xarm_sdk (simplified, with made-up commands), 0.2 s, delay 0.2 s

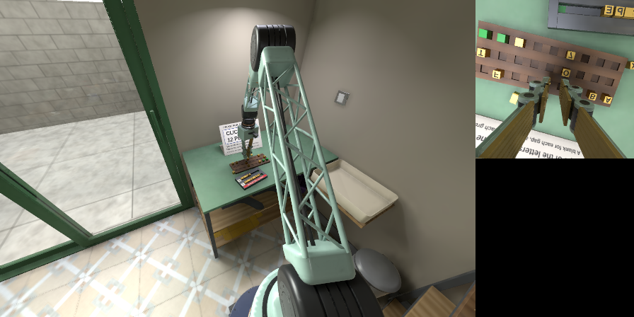R 842 -311 70, -1 1 -100, -8 100 1, 19. Base. Camera 56 171 804, 68 -35 -64, -46 -89 0
arm.set_servo_cartesian([842.3, -310.9, 70.3, 179.6, -0.6, -175.5])
arm.set_gripper_position(91)
base.move(0.0, 0.0, 0.0)

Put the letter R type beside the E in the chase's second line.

arm.set_servo_cartesian([887.1, -328.8, 62.0, 179.8, -0.1, -203.4])
base.move(-0.1, 0.0, 0.0)
